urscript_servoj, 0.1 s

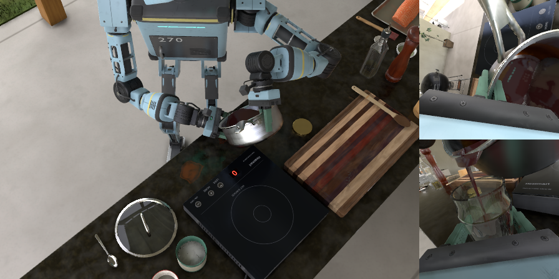R joints 49 1 -52 95 -119 41 -38, 416 214 51, 13 97 -22, 99 -14 0, 77. L joints 96 55 -52 123 -133 98 -4, 554 299 270, 75 15 -65, -51 -49 -70, 7. Torso joints 441. Camera 1308 141 1421, -52 -2 -85, -3 100 0
servoj([0.8480, 0.0109, -0.9148, 1.6558, -2.0699, 0.7078, -0.6589]) # right
rq_move(76) # right
servoj([1.6841, 0.9526, -0.9111, 2.1529, -2.3271, 1.7126, -0.0733]) # left
rq_move(239) # left
set_torso([0.441])

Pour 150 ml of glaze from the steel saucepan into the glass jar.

servoj([0.8454, 0.0122, -0.9154, 1.6578, -2.0707, 0.7077, -0.6584]) # right
rq_move(99) # right
servoj([1.6906, 0.9498, -0.8968, 2.1457, -2.2959, 1.7205, -0.0690]) # left
rq_move(255) # left
